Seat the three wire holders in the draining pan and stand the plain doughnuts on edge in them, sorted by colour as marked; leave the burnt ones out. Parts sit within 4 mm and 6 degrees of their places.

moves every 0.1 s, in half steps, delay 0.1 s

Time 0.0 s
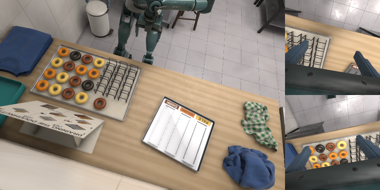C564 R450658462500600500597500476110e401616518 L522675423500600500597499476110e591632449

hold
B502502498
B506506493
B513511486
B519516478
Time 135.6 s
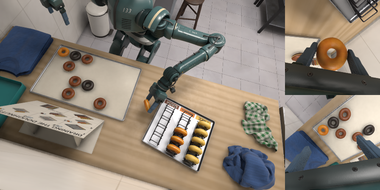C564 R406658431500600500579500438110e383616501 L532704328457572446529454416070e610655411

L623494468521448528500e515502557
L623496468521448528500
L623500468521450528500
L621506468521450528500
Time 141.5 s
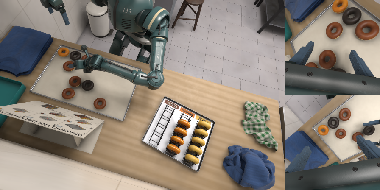C564 R406658431500600500579500438110e383616501 L418709397438570536577544546086e521677358

L412510602529496480500e380508540
L412510602528498479500
L412512599526498478500
L415520596525498476500
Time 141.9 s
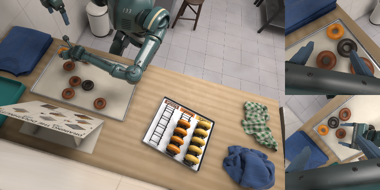C564 R406658431500600500579500438110e383616501 L398711420449569551581520555086e494680370

L432530578519498480500
L450538557513498485500
L470538530508498491500
L489532507
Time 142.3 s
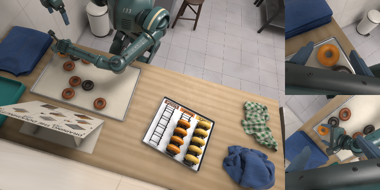C564 R406658431500600500579500438110e383616501 L384718436458569560582500557086e480684384

L500518497
L501506498
hold
hold
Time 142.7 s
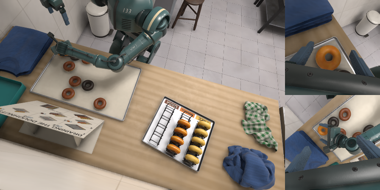C564 R406658431500600500579500438110e383616501 L384722436458568560582499558086e480685384

L500512497
L500526497500498500500e502508501
L498542499e503516505
L500548497499498502500e505522507
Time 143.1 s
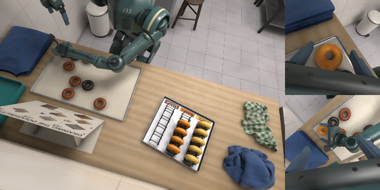C564 R406658431500600500579500438110e383616501 L384727436458569559581500558086e480687385

L500542500e505522507
L500532500500500500484e502516507
L500518500e501508506
L498506499
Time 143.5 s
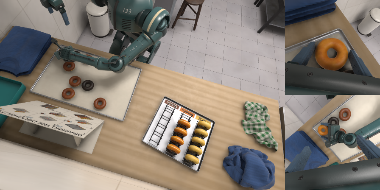C564 R406658431500600500579500438110e383616501 L384734436457568559581500559076e481691387

hold
L500502500500500500493
hold
hold
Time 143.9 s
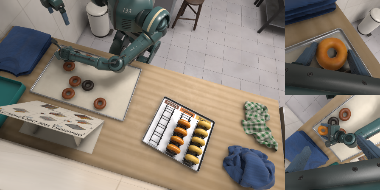C564 R406658431500600500579500438110e383616501 L384734436457568559581500559070e481691387

hold
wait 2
L500502500500500500496
L500502500500500500509
hold
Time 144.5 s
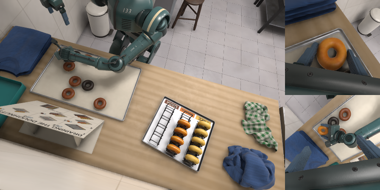C564 R406658431500600500579500438110e383616501 L384734436457568559581500559068e481691387

hold
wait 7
L500486500
L501468498
L505440497499500502500
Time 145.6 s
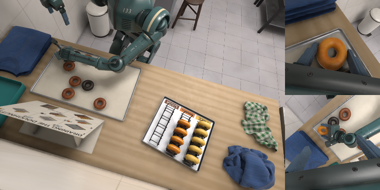C564 R406658431500600500579500438110e383616501 L384732436457568559581500559068e481689386

L512422489497500503500
L535422464491500511500e539458441
L563434438485502518500e572462420
L582454417479502522500
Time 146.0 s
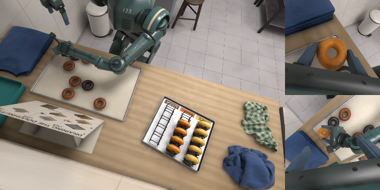C564 R405658431500600500579500438110e383616501 L389717430453569555580508559068e489681374

L593470408475502524500
L595484405472504524500
L596492403471504522500e629486449
L598496405469504518500
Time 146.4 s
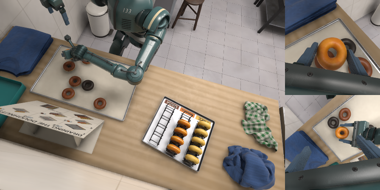C564 R406658431500600500579500438110e383616501 L410710410441569542578534553068e516678359

L601496407466504516500
L603496409466504516500
L605496408466502513500e634482502
L606496411464502509500e630472513
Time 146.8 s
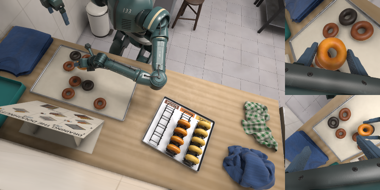C564 R406658431500600500579500438110e383616501 L432709390433569526573555540068e546674357

L606496414462504508500e627472526
L610498415461504506500e628476540
L612496419462504505500e618474552
L612496422463504500500
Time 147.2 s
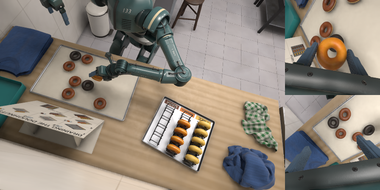C564 R406658431500600500579500438110e383616501 L456708371429570508570568520068e574668365

L614496426463502498500
L617496431461502496500
L620496434461504494500
L624496436464504490500
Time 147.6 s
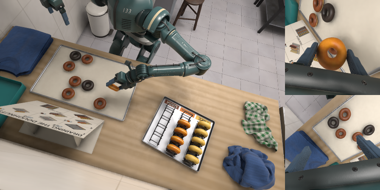C564 R406658431500600500579500438110e383616501 L482706355430571489571570498068e595661383

L625494441465504489500e565472594
L627494447465504486500e554476595
L628494453466504485500e544480594
L631494459469504482500e537482593
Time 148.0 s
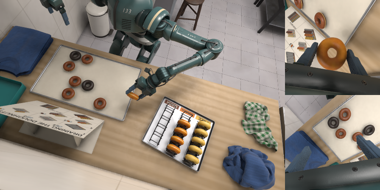C564 R406658431500600500579500438110e383616501 L510705343436572472577560478068e608655404

L633494465470504480500e526490587
L633494468470504477500e520496582
L634496471471504476500e514502574
L634494471474504475500e509504565
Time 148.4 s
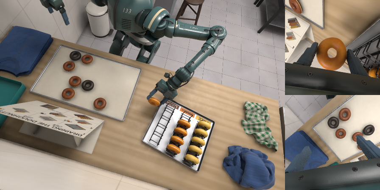C564 R406658431500600500579500438110e383616501 L540704336447573457584541464068e613655423

L635494472475504474500e505510554
L635500472476504472500
L631506471479504472500
L617520475483502473500
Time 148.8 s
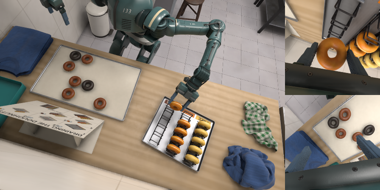C564 R406658431500600500579500438110e383616501 L570703330459573445588516456068e614657433

L595530480488502477500
L557534488493502486500
L524530494497500495500
L507518498
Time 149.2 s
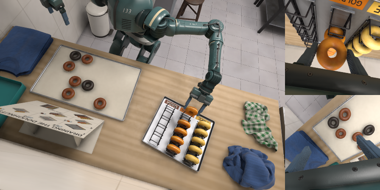C564 R406658431500600500579500438110e383616501 L587710327468574440589501454068e614660433

hold
hold
hold
hold
L497508495
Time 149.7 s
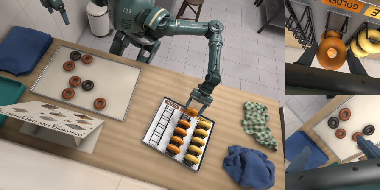C564 R406658431500600500579500438110e383616501 L588711326468574440589500454068e614660433

L496520492
L495534491498500499500
L495544493
L498546496
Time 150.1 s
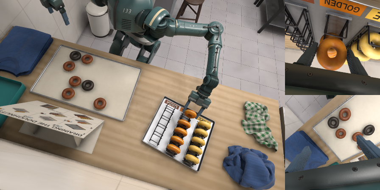C564 R406658431500600500579500438110e383616501 L587718325469573440589500454068e614662431

L501542498
L500532500
L499524502500500500518
L500514500
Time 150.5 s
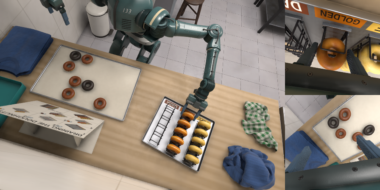C564 R406658431500600500579500438110e383616501 L587726325469573440589500454075e614664429

L500506500
L500502500
hold
hold
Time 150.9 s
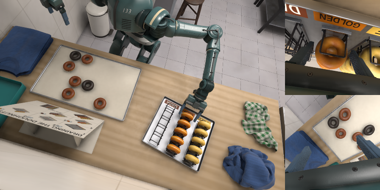C564 R406658431500600500579500438110e383616501 L587727324469573440589500454086e614664429

L500486500
L500466500
L502440501
L497420500e498486512
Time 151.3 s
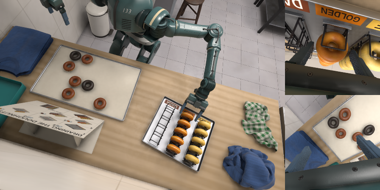C564 R406658431500600500579500438110e383616501 L587719325469573439589500454086e614662430

L484422500498504496500
L467436499495510491500
L432456498490520481500
L397472495484530469500
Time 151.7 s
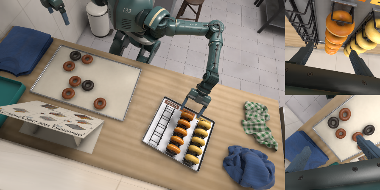C564 R406658431500600500579500438110e383616501 L579705324470573439584490447086e614657430

L377490494481536463500e496482452
L370500496481538463500
L368504496480540462500
L369508497481540461500
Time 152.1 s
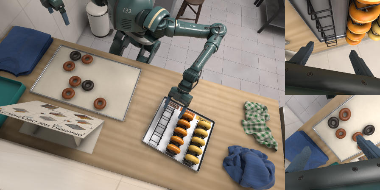C564 R406658431500600500579500438110e383616501 L551704323473573437559460430086e612654416

L371508499482538459500
L371508502482538459500
L371508504482538459500
L371508507482538459500
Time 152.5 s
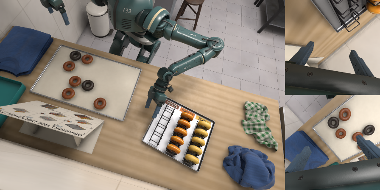C564 R406658431500600500579500438110e383616501 L522706323477572434520438425086e602658391

L370508512483538457500
L371508514485538459500
L370508519485538459500e381536406
L370506522485540456500e368526418
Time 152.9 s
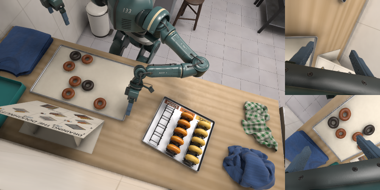C564 R406658431500600500579500438110e383616501 L489708327481571432472429435086e579667368

L370506527486540454500e361518433
L371508533488538456500e355512449
L373508537486538457500e352500465
L373508543489538457500
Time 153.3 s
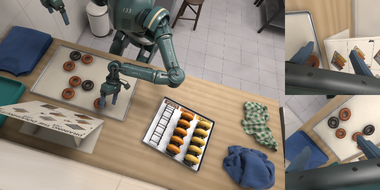C564 R406658431500600500579500438110e383616501 L464709332484570430437439453086e547669356

L376508545489536457500
L375508549489536457500
L378508552490538455500
L377508554492538457500
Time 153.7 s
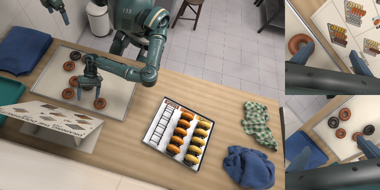C564 R406658431500600500579500438110e383616501 L437711343489569428409463479086e514667358

L378516552492536457500
L382522550493536458500
L402530543495530465500
L427538531498522475500
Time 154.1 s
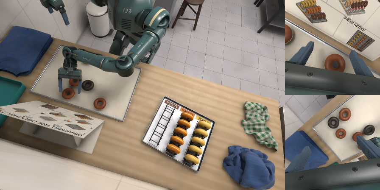C564 R406658431500600500579500438110e383616501 L412715353493568427400494504086e488667372

L460540516499512486500
L485534506500506497500
L497522500
hold
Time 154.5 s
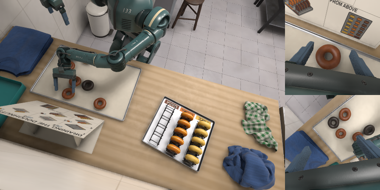C564 R406658431500600500579500438110e383616501 L407722355493568427401500510086e482670377

hold
hold
L501512498e500498500
L504524498
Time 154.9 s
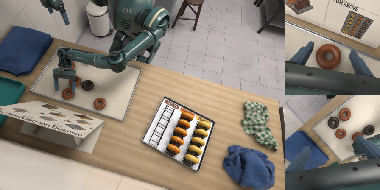C564 R406658431500600500579500438110e383616501 L407723355493568427401500510086e482670377

L504536498
L501546498
L500540500
L500528500500500500484
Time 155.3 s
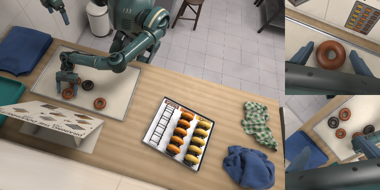C564 R406658431500600500579500438110e383616501 L407731355493568427401500510086e482674378

L502516501
L500506500
hold
L500502500500500500494
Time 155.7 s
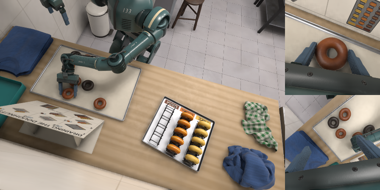C564 R406658431500600500579500438110e383616501 L407733355493568427401500510072e482676379

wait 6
L500500500
hold
hold
hold
L500486500
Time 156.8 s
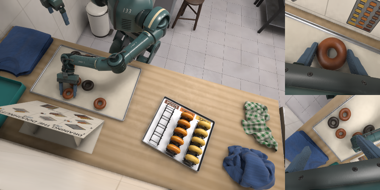C564 R406658431500600500579500438110e383616501 L407733355493568427401500510068e482676379

L501466498
L505440497500498503500
L514422493502494507500
L544420479503484521500
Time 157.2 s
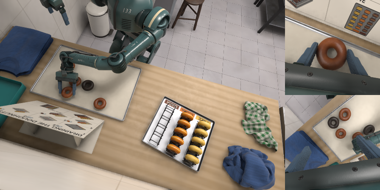C564 R406658431500600500579500438110e383616501 L408724355492568427400498509068e485670375

L576430462506470536500
L601450451507462548500
L610468446509456552500e622504438
L614484444513454553500e630510450
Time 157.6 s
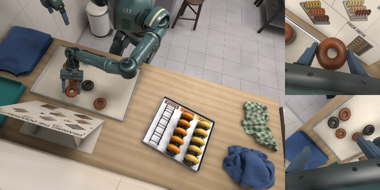C564 R406658431500600500579500438110e383616501 L429710345488569429408465482068e507667361

L616490443512454554500e632516464
L614494444513454553500e636520478
L613494446513454553500e638516491
L616492446515454551500
